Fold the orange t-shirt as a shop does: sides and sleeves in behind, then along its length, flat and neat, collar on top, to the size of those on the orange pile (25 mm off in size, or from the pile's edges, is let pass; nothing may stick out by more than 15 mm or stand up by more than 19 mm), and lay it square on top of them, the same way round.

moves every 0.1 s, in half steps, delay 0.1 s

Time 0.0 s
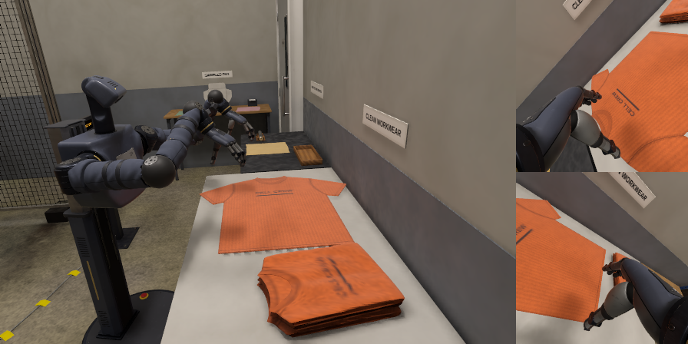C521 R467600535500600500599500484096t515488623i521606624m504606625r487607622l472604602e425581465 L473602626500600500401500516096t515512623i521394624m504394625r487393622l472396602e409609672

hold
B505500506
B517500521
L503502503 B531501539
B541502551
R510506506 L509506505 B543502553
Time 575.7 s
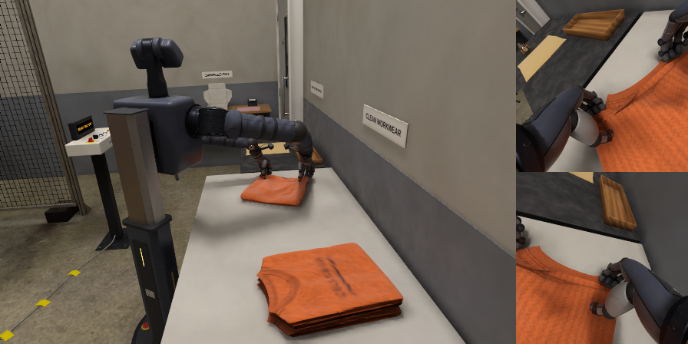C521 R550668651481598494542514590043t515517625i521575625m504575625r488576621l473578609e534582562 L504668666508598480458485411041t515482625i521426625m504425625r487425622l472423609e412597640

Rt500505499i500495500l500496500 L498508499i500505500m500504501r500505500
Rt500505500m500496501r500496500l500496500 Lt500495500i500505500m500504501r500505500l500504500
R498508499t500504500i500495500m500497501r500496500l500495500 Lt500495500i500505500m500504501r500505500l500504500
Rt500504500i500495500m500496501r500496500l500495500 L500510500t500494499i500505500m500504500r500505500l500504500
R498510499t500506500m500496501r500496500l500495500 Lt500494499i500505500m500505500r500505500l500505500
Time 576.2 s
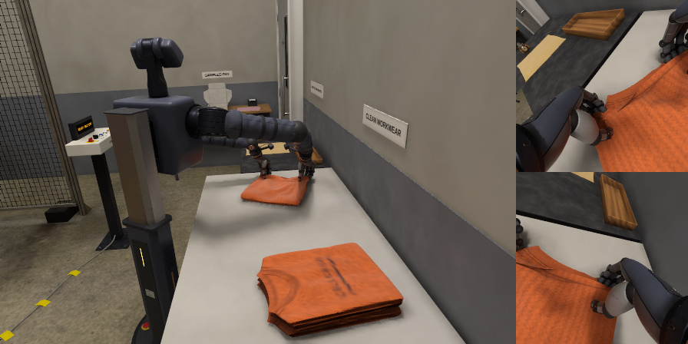C521 R550668650480598494542514590033t515521625i521569625m504569625r488570621l473572609e534582562 L504668665508598480458485411031t515478625i521433625m504431625r487433622l472429610e412597640

Ri500495500m500496500r500496500l500495500 L498508499t500493499i500505500m500504500r500505500l500505500
Rt500506500i500495500m500496500r500496500l500495500 Lt500497500i500506500m500504501r500505500l500505500
R498512499t500507499i500495500m500495500r500496500l500495500 L500508500t499500500i500506500m500504500r500505500l500506500
Rt500505499i500494500r500496500l500495500 Li500506500m500505500r500505500l500506500
Rt500503499i500494499m500496500r500496500l500495500 Lt500499500i500507500m500505500r500505500l500506500
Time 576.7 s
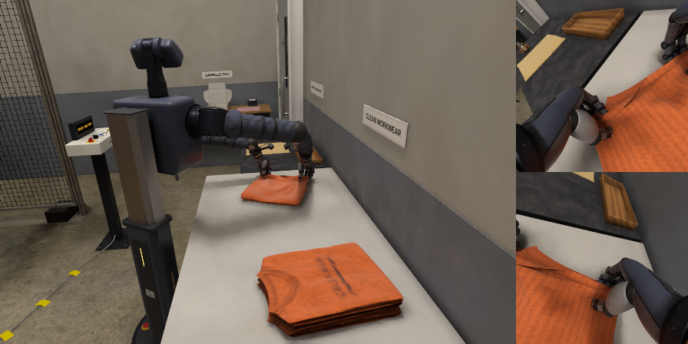C521 R550668650480598493542515590024t515523625i521562626m504562625r488564621l472564609e534582562 L504668665508598480458485411023t515477625i521440626m504437625r487440622l472437610e412597640

Ri500494499m500496500r500496500l500495500 Li500507500m500505500r500505500l500506500
Ri500494500m500496501r500496500l500495500 L500510500i500508499m500505500r500506500l501506500
Rm500496500r500495500l500494500 Li500509498m500505500r500506500l501506500
Ri500495500m500495500r500495500l500494500 Lm500505500r500506500l500506500
Ri500493499m500495500r500495500l500494500 Lm500506499r500505500l500506499
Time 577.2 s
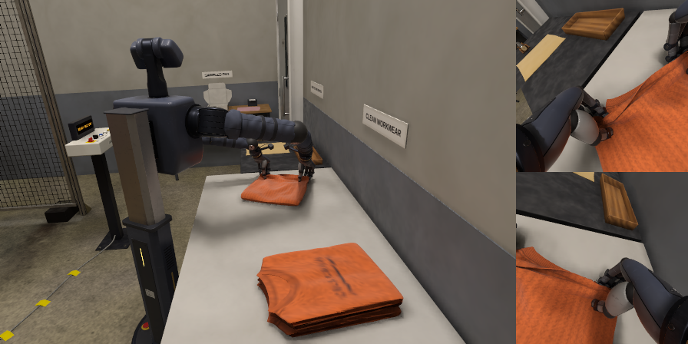C521 R550668650480598493541515590019t515522625i521555626m504557625r488557622l472556609e534582562 L504668665508598479458485411018t516479625i522448626m504443626r487449622l473446610e412597639

Ri500493499m500495500r500495500l500494500 Lm500506499
Ri500494499m500495500r500495500 Lm500506500
Rm500495500r500495500 Lm500505500l500501500
Ri500497499m500494500r500494500 Lm500506499
R500512497t501512499i499496499m500498499 Lt500485498i499505498m500503498
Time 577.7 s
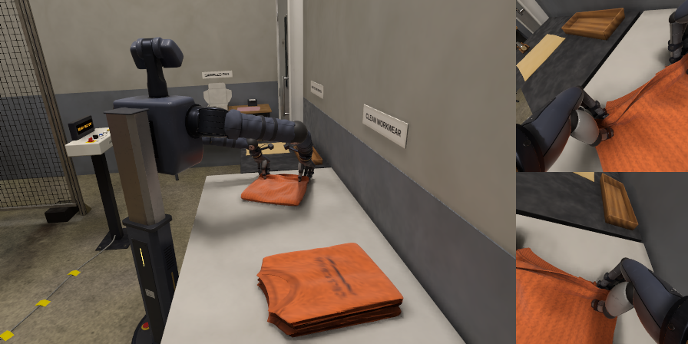C521 R550668650480598493541515590013t514522625i521549625m504551626r488551622l472549610e534583562 L504668665508597479458485411015t516480625i522451625m504449626r487453622l472451609e412597639

Rt502524495i498490496m500496497 Lt501473494i498511496m500505497
R500510497t504535489i498485493m500492495 Lt502463488i498516492m500508495
Rt504537487i498485492 L500508500t503463487i498517492
hold
Rm502491496 L500512503m502508496
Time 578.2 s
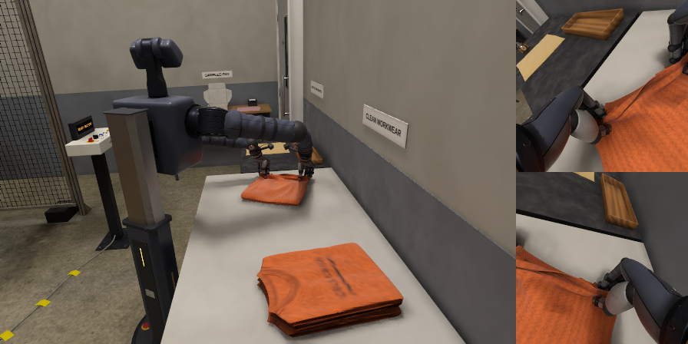C521 R550668650480598493541515590005t515529624i521547625m503549625r487548623l472549609e534583562 L504668665508597479457485411005t515471624i520452625m503450625r487453622l472451609e412597639

R501510498 L499512502t503467488m502509496
R500510497i497484492 L498510499
R500510497
Rm500490494 Lt503467487m501510495
R500510497 L497510500
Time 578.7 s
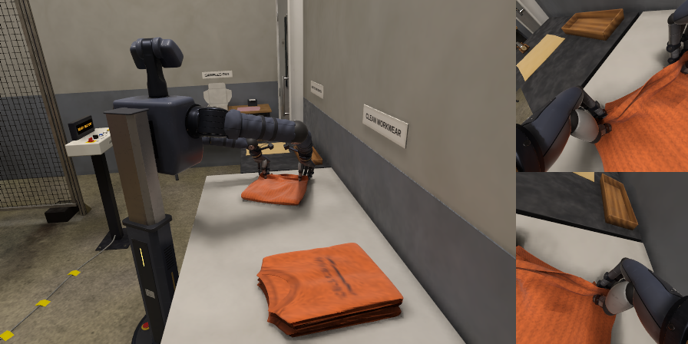C521 R550668650480598493541515590003t516531624i522549625m505550626r487548623l472549609e534582562 L504668665508597479457485411005t515471625i521452625m504450626r487452622l472451609e411598640

Lm500510495
R500508497 L498510499
hold
R500510494 L497508497
hold
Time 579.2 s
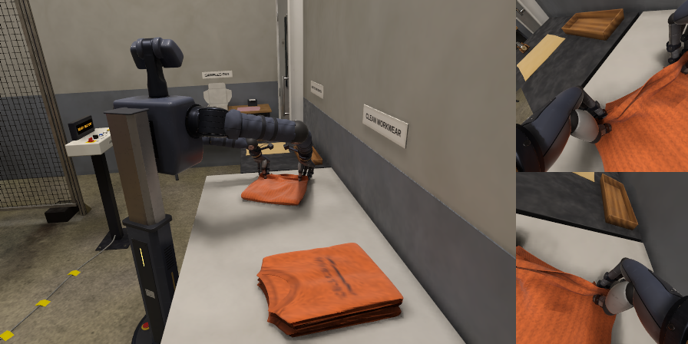C521 R549668650480598493541515590003t516531624i522549625m507550626r487548623l472549609e534582561 L504667664508597479457485411004t515471624i521452625m503451626r487452622l472451609e411598640

hold
L498510499
R500508494 L498510496
hold
L497508497
R500510497
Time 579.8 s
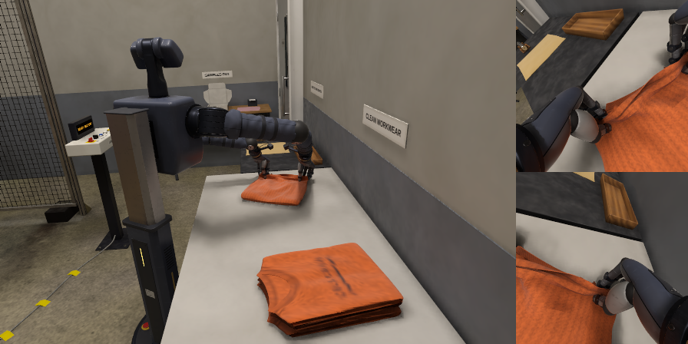C521 R549668649480598493541515590003t516531624i522549625m507550626r487548623l472549609e534582560 L503667664508598479458485411004t515471624i521452625m503451626r487452622l472451609e410598641

hold
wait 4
R501500496 L498504499
R501492496500498500500 L497496497503500500500
R501484496502498501500 L497488497
R501476496503498500500 L496480499503500500500
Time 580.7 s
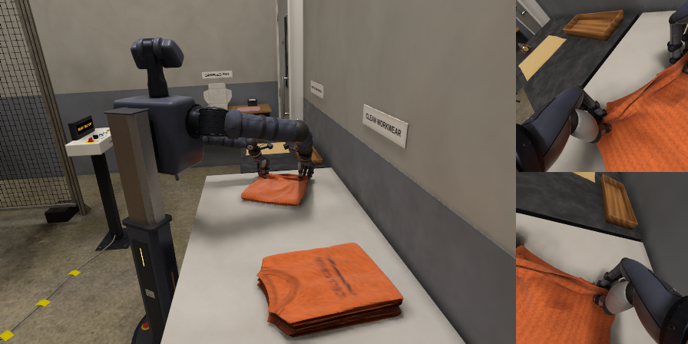C521 R549667648480598493541515590003t516532624i521549625m507549626r487548622l472549609e535581559 L503666663508598480457486411004t515470624i521452625m503451626r487453622l472451609e409598642

R502470494504500498500 L497472497504500498500
R501468496504500498500m498490495 L497470497
R501468493503500500500 L497468497503500497500
R498468493504500498500 L497468495504500498500
R499470492504500498500t503530488 L495470493504500498500
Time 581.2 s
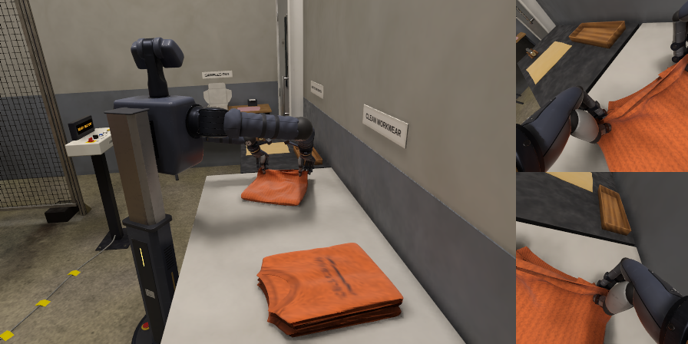C521 R549659647480598496540512591002t515532624i521549625m504548626r487547622l472549609e537577554 L502659663510598483457489410004t515470624i521452625m503451626r487453622l472451609e406596645

R496470492504500498500m502491495 L495472493504502498500m502510495
R496472492504502498500 L495472493504502498500
R496476492504500498500m501490495 L495474493504500498500
R498480493503500500500 L498480493e495488509
R498482493503500500500 L498484493501500498500
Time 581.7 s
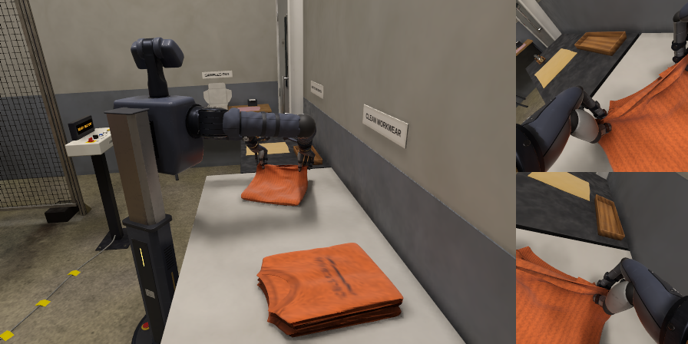C521 R549651645482598501541507591002t516532624i522549625m504548626r488547622l472549609e539573548 L501651661512598488457494410004t516470624i521452625m507451626r487453622l472451609e404594649

hold
hold
R499500502 L499500502
hold
hold
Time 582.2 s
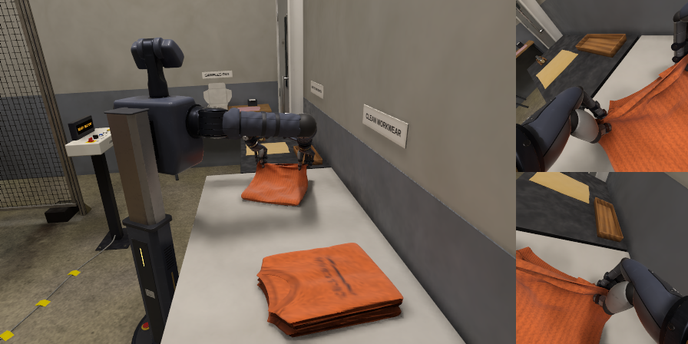C521 R548649644483598501541506591001t516532624i521549625m502547626r488547622l472549609e539572546 L501649660513598488457495410004t516470624i521452625m507451626r487453622l472451609e403593650

hold
R500490494501500498500 L498490496
R498482490 L496482492503500500500
R496476489503500500500 L493476489
R495474488503500500500 L493474486
R494472485501500498500 L493472486503500500500
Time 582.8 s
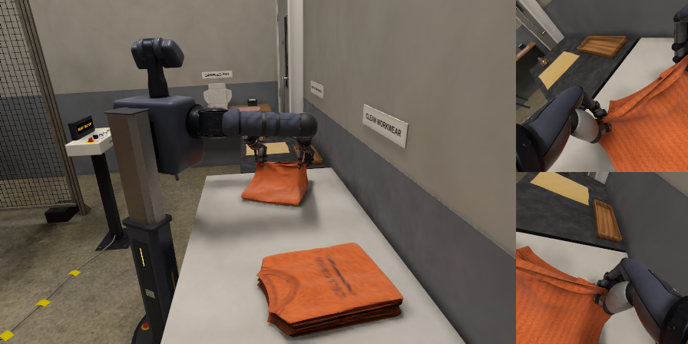C521 R548646643483599503541504591001t516532624i522549625m502547626r488547622l472549609e540571544 L501646659513599489457496410004t516470624i521452625m507451626r487453622l472451609e403592651

R494470485501500498500 L494470485
R493466484504500498500 L493466484501500498500
R493464481 L491464482503500497500
R494462479 L491464482e498482509
R491460479501500498500 L491462479503500500500e501476508
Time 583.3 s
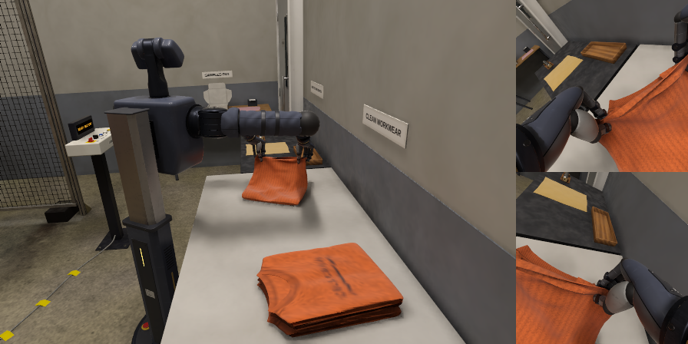C521 R546638638485599506541501591001t516532624i522549625m502547626r488547622l472549609e540568536 L499637655514599492457499410004t516470624i521452625m507451626r487453622l472451609e401589653

R491460479 L491460479e502470510
R491460477 L490460478e501474508
R491458477 L490458478e502474507
R489458475 L488456477e501468508
R488456474 L488456474e502468507
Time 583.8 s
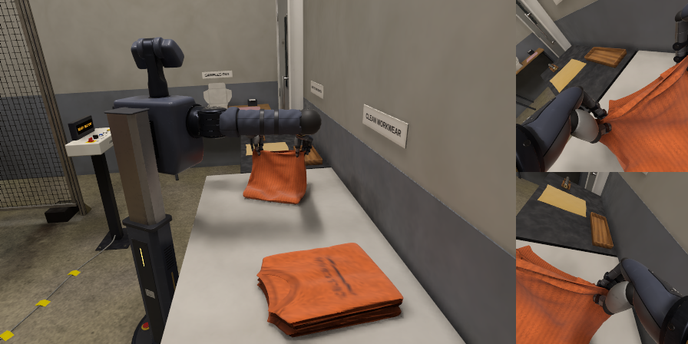C521 R544626632485599506541500591001t516532624i522549625m502547626r488547622l472549609e540564528 L496626649515599493457500410004t516470624i521452625m507451626r487453622l472451609e401582655

R486456473502498501500 L486458473
R486458470 L486458473
R487458468 L486456473500498500500
R488456471 L486456473
R486456473 L488454474e506460502
